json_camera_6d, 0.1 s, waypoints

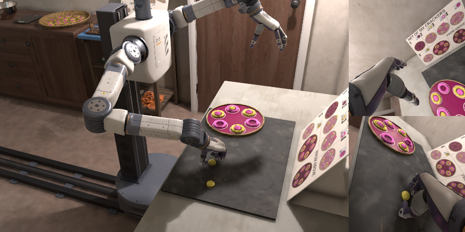R 145 174 1324, 6 84 55, 84 -34 43, 26, tips 17 18 106, 16 75 107, 6 43 74, -10 40 66, -21 39 59. L 369 -278 1377, 6 84 54, -92 -16 35, 96, tips 15 12 123, 21 -106 124, 4 -106 125, -13 -107 122, -28 -104 102. Base. Camera 894, -6 -84 -54
{"right": {"position": [0.145, 0.174, 1.324], "rotation": [-0.543, -0.434, 0.719, 0.838, -0.336, 0.429], "gripper": 0.026, "thumb": [0.017, 0.018, 0.106], "index": [0.016, 0.075, 0.107], "middle": [0.006, 0.043, 0.074], "ring": [-0.010, 0.040, 0.066], "little": [-0.021, 0.039, 0.059]}, "left": {"position": [0.369, -0.278, 1.377], "rotation": [-0.378, 0.522, -0.764, -0.924, -0.163, 0.345], "gripper": 0.096, "thumb": [0.015, 0.012, 0.123], "index": [0.021, -0.106, 0.124], "middle": [0.004, -0.106, 0.125], "ring": [-0.013, -0.107, 0.122], "little": [-0.028, -0.104, 0.102]}, "base": [0.000, 0.000, 0.000]}

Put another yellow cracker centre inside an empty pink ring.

{"right": {"position": [0.146, 0.180, 1.328], "rotation": [-0.542, -0.433, 0.720, 0.838, -0.336, 0.429], "gripper": 0.020, "thumb": [0.017, 0.024, 0.106], "index": [0.016, 0.069, 0.107], "middle": [0.006, 0.043, 0.073], "ring": [-0.010, 0.040, 0.066], "little": [-0.021, 0.039, 0.059]}, "left": {"position": [0.369, -0.278, 1.377], "rotation": [-0.378, 0.522, -0.764, -0.924, -0.163, 0.345], "gripper": 0.096, "thumb": [0.015, 0.012, 0.123], "index": [0.021, -0.106, 0.124], "middle": [0.004, -0.106, 0.125], "ring": [-0.013, -0.107, 0.122], "little": [-0.028, -0.104, 0.102]}, "base": [0.000, 0.000, 0.000]}
